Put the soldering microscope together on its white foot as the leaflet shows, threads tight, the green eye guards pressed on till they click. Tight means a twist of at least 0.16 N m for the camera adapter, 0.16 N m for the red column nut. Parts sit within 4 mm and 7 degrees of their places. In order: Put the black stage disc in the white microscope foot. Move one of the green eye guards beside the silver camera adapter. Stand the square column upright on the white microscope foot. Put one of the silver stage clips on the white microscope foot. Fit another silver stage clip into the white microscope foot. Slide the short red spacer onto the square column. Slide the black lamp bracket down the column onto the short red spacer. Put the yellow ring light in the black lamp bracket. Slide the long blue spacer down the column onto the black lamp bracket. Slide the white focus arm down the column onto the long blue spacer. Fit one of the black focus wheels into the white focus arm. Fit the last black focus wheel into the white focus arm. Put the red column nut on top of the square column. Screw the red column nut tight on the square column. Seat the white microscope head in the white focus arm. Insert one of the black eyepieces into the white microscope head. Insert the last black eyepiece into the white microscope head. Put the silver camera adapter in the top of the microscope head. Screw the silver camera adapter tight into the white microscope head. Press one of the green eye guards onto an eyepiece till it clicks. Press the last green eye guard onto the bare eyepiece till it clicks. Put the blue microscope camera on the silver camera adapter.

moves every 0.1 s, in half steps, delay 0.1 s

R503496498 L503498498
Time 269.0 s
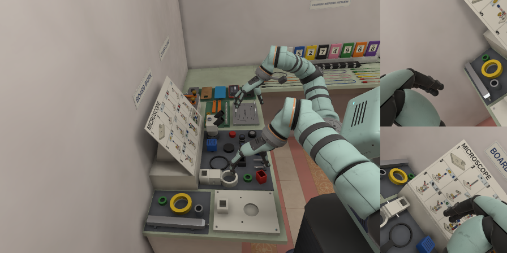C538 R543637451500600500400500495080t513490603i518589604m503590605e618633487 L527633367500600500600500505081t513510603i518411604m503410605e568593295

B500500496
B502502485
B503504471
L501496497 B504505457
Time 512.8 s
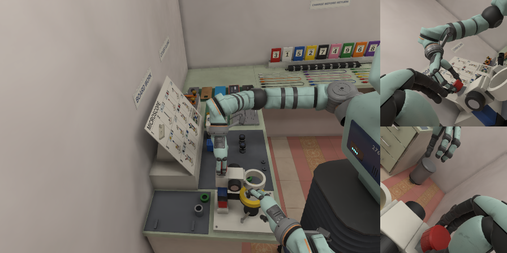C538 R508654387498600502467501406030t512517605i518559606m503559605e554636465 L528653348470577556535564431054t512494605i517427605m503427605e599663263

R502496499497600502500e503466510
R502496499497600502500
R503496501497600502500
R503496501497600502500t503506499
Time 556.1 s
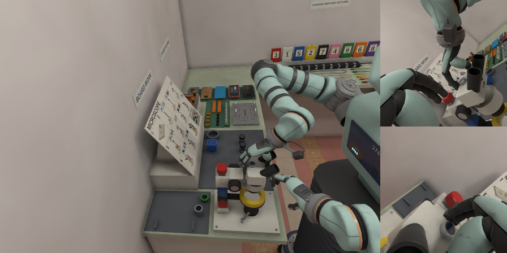C538 R535654383496600501401496512051t513507604i518571605m504571605e557604455 L545640347478588542540547421054t512494605i517427605m503427605e603640256

R504510502
R502512503
R502510503
R504504502
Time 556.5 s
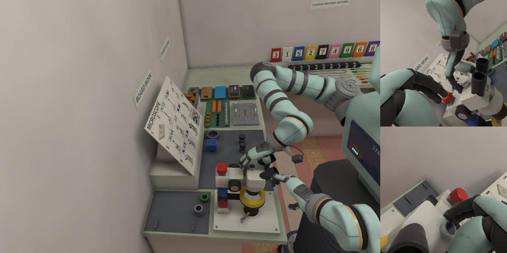C538 R535658384496600502401496512051t513507604i518571605m504571605e556607455 L545640347478588542540547421054t512494605i517427605m503427605e603640256

hold
R503492501
hold
R504492502
R504496502t502530495i499481498m500489498
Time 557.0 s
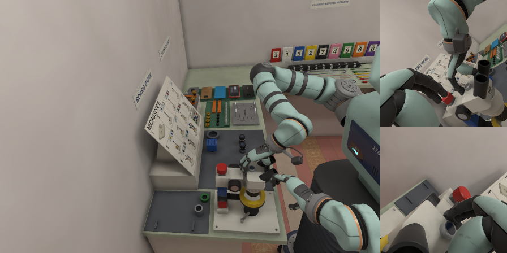C538 R535659383496600501401496512051t513507604i518571605m504571605e556607455 L545640347478588542540547421054t512494605i517427605m503427605e603640256

Rt500510500i500494500m500496500
R502492503t500499500i500501500m500501500
Rt500499500i500501500m500501500
Rt500499500i500502500m500502500
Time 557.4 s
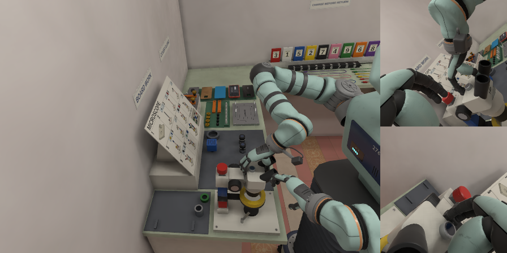C538 R535659384496600501401496512055t513504605i518572606m504572606e556607455 L545640347478588542540547421054t512494605i517427605m503427605e603640256

Rt500499500i500503500m500503500
R504492502t500496499i500506500m500506500
R504468502t500491499i500509500m500509500
R503442505499498498500t500494500i500506500m500506500
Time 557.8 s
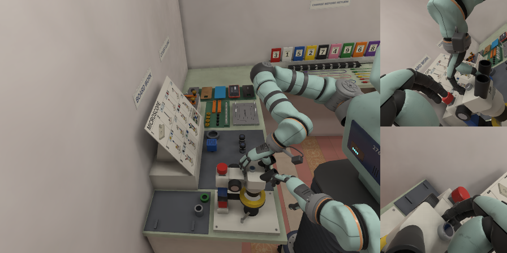C538 R535657384496600501401496512062t513501604i518576606m504576606e556605455 L545640347478588542540547421054t512494605i517427605m503427605e603640256

R507428524499488498500t500498501i500502500m500502500
R508424544500480500500t500502501
R507434566500472500500t500503500
R508446579500466500500
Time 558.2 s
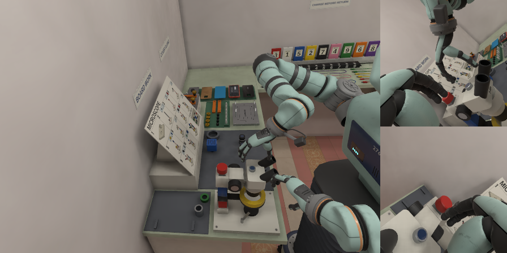C538 R535644388497600501400497504071t512497605i518580606m504580606e560601462 L545640346478588542540547421054t512494605i517427605m503427605e603640256

R505452583502464499500e533534599
R507452582502464499500e540534590
R507460578502464499500e543534579
R507468575502462499500
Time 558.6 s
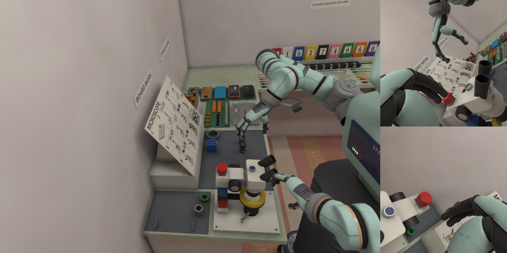C538 R537633405497600500403497477068t513499604i518580606m504580606e568607484 L545640347478588542540547421054t512494605i517427605m503427605e603640256

R506480573502462499500
R506494569502464499500
R506508564502464499500
R505520562502464499500
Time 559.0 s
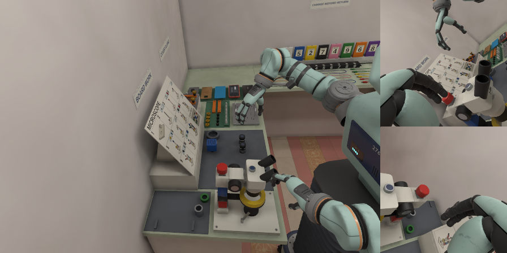C538 R538629423497600500415497448068t513499604i518580606m504580606e582616502 L545640347478588542540547421054t512494605i517427605m503427605e603640256

R504534558502464499500
R506546552502462499500
R506560550502462499500e543540533
R505570548502462499500
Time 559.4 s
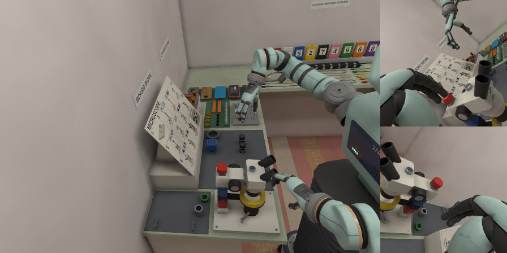C538 R539638435498600499433498426068t513499604i518580606m504580606e594624511 L545640347478588542540547421054t512494605i517427605m503427605e603640256

R504576546502464499500
R503578545502464499500
R505580544502462499500
R505580544502462499500
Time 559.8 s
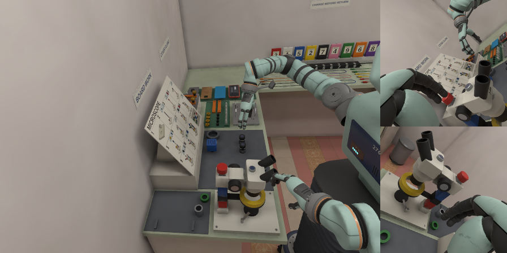C538 R539653444498600499453498412068t513499604i518580606m504580606e600630514 L545640347478588542540547421054t512494605i517427605m503427605e603640256

R506580545502464499500
R506578545502464499500
R505578544502462499500
R505578544503462501500
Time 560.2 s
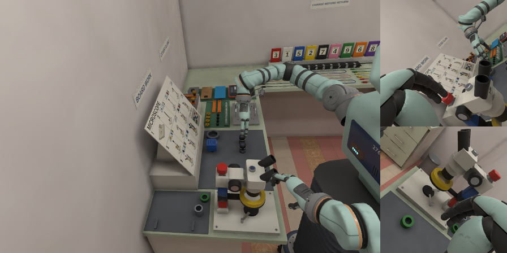C538 R540674455500600499483499402068t513499604i518580606m504580606e603642515 L545640347478588542540547421054t512494605i517427605m503427605e603640256

R505578544503464501500
R507578543502464499500
R505574539502466499500
R504568535503470501500
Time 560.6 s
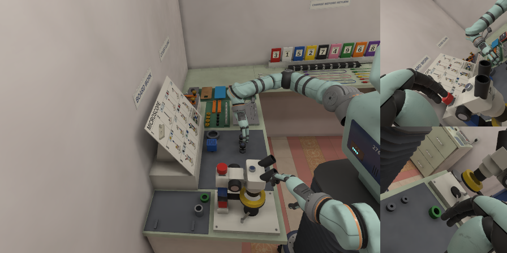C538 R541692465500600499511499401068t513499604i518580606m504580606e602652513 L545640347478588542540547421054t512494605i517427605m503427605e603640256

R503556521503482501500
R502544508e496534489
R503522501501498502500
hold
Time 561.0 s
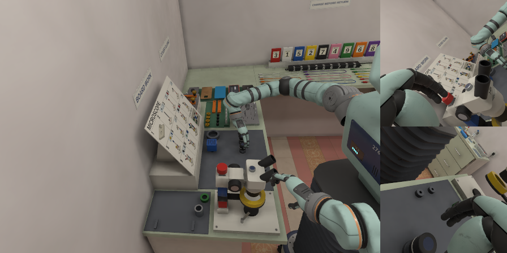C538 R541704469501600499522499402068t513499604i518580606m504580606e602659512 L545640347478588542540547421054t512494605i517427605m503427605e603640256

hold
hold
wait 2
R501498497
hold
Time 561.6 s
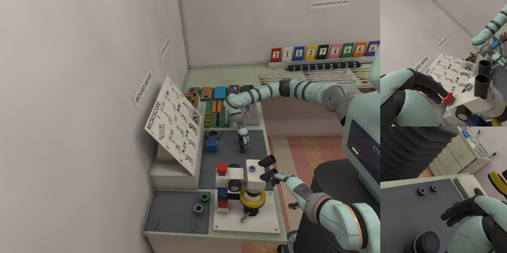C538 R541704469500600500522500403068t513499604i518580606m504580606e602659512 L545640347478588542540547421054t512494605i517427605m503427605e603640256

hold
R502496499
hold
R502498499t500504500i500499499m500498499
R503508501t500506500i500496499m500496499
R504518502t500506500i500496500m500495500
R504518502t500506500i500494500m500495500
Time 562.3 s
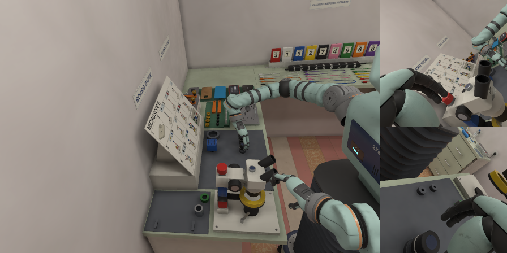C538 R541706469500600500522500403062t513503604i518577605m504577605e602660511 L545640347478588542540547421054t512494605i517427605m503427605e603640256

R503512501502500499500t500506500i500493500m500495500
R503506501t500505500m500495500
Rt500505500i500494500m500495500
Rt500505500i500494500m500495500
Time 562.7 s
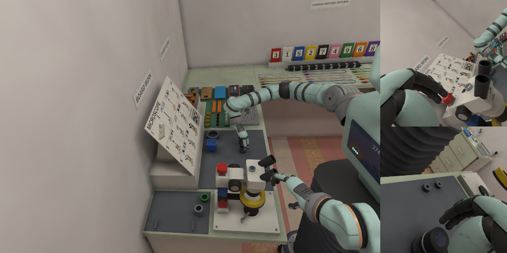C538 R541709469501600500522500403049t513509604i518570605m504571605e602661511 L545640347478588542540547421054t512494605i517427605m503427605e603640256

Rm500495500
R502496499t500504500i500495500m500495500
Rt500504500i500495500m500495500
Rm500495500
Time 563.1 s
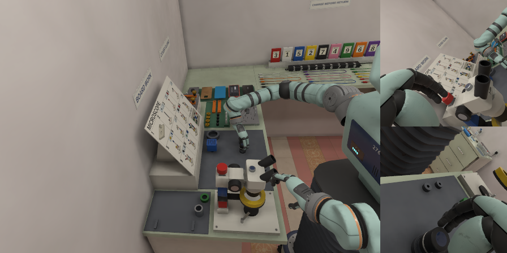C538 R541709469500600500522500403038t513514604i518564605m504565605e602661511 L545640347478588542540547421054t512494605i517427605m503427605e603640256

Rt500504500i500496500m500495500
Rt500504500i500496500m500495500
Rt500504500i500496500m500495500
Rt500504500i500496500m500495500
